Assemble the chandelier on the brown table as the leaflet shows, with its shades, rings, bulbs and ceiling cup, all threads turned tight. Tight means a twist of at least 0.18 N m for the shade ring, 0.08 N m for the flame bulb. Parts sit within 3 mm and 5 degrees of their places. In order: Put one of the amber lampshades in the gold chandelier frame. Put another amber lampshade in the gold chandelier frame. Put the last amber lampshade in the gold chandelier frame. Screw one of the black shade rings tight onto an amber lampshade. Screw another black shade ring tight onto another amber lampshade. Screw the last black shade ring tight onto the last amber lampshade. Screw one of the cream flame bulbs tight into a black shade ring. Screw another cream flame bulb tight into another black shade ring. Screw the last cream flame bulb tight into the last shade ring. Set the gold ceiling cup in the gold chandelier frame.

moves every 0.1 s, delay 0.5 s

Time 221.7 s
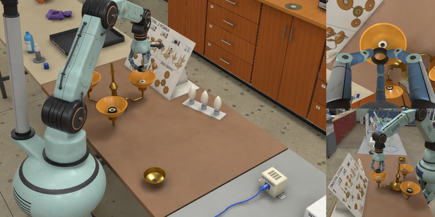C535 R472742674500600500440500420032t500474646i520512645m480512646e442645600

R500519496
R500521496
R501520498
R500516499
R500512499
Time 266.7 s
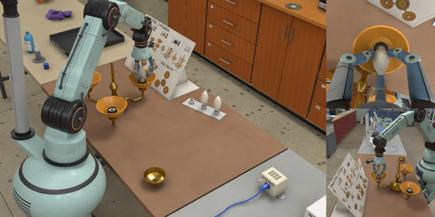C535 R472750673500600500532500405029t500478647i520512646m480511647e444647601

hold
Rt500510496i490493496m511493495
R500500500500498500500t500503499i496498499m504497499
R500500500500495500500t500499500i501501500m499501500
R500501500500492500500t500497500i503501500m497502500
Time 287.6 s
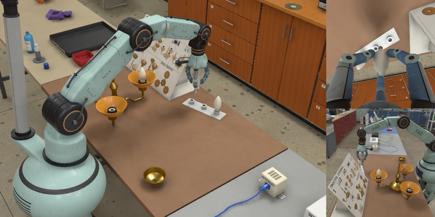C535 R529746653501600501509499600029t500478647i520511647m479512646e467656594

R449484507499467501500
R449485507500467501500
R451484507500468501500
R450484508500467501500
R450485508500468501500
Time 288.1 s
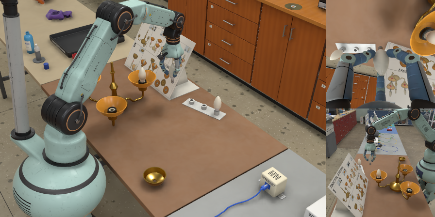C535 R502735657501600500450500586029t500479646i520511647m480512646e451642590

R449484508500467501500
R450484507500467500500
R450484507500467500500
R449484507499468501500
R450484508499468501500
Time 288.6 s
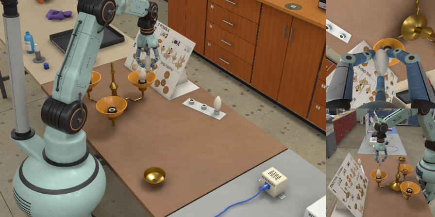C535 R472726661500600500406500535029t500479646i520511647m480512646e438633586

R451485508500468501500
R449488508500467501500
R448492507500467501500
R449502507500468501500
R452512508500468501500
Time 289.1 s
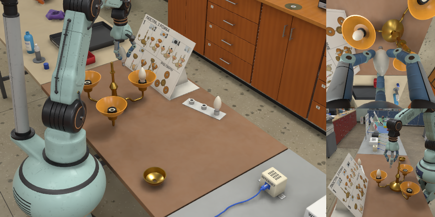C535 R444717665501600500404501474029t500479646i520511647m480512646e428629583

R461527506500468501500
R471539504500468501500
R483542502500470501500
R492538501501474501500
R498528500501482501500
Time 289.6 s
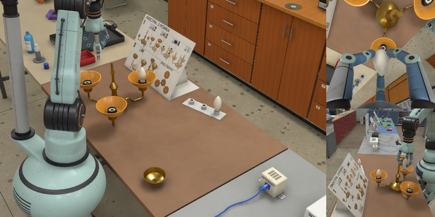C535 R419715669501600500433500426029t500479646i520511647m480512646e420629586

R500518500500489500500
R500509500500495500500
hold
hold
hold
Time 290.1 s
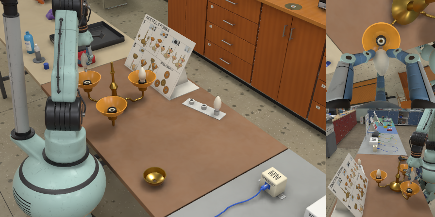C535 R407734671500600500481500402029t500479646i520511647m480512646e417634593

R501503499
R501507498
R501512498
R501514498
R500512499
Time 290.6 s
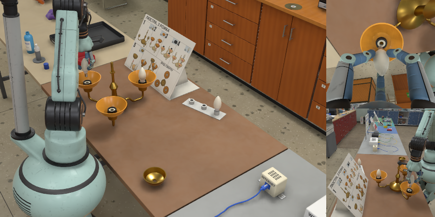C535 R407738671500600500488500401029t500479646i520511647m480512646e417634594

R500509500
R500507500
R500507500
R500507500
R500508500
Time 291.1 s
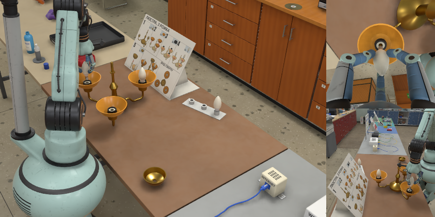C535 R408743670500600500488500401029t500479646i520511647m480512646e417636596

R500507500
R500505500500501500500
R500503499500507500500
R500501499500514500500
R500501499500525500500
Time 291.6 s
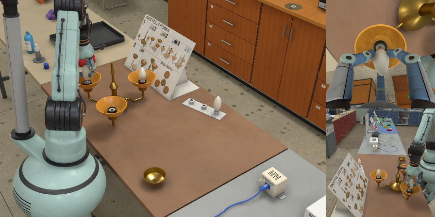C535 R408747670500600500488500401029t500479646i520511647m480512646e417637598

R500501500500535500500
R500501500500544500500i486494494m515493493
R500501500500549499500
R500501500500552499500
R500501500500552500500
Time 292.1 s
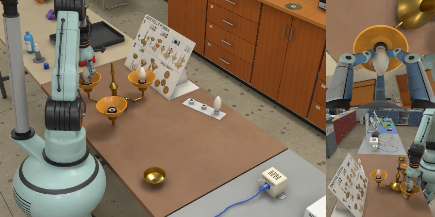C535 R408749670500600500466500406029t500478646i520511646m479511646e417637598

R500501500500552500500
R500501500500551500500
R500501501500551500500
R500501501500552500500
R500501501499552500500
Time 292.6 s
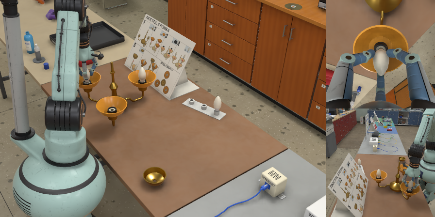C535 R408749670500600500405500469029t500478646i520511646m480512646e417637598

R500501501499552500500
R500501501500551500500
R500501501500552499500
R500501501500553499500
R500501501500553500500i484494494m513491494
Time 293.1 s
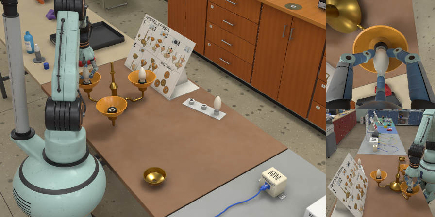C535 R408749670500600500415500553029t500478646i520511646m480512646e417637598

R500501501500552500500
R501501501500551500500
R501501501500552500500
R501501500500552500500
R501501500500552500500
